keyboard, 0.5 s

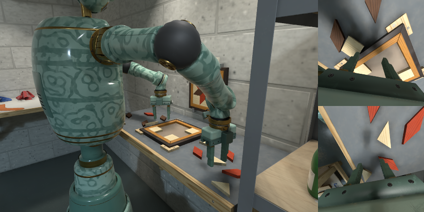R 188 356 599, 0 100 0, 87 0 50, 50. L 8 355 1059, 3 100 -5, 97 -4 -24, 66. Base. Camera 1275, -1 26 96, 100 2 0

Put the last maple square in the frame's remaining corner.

R> d4 f9 s56 e1 L> a40 f3 w17 k10 q41 j1
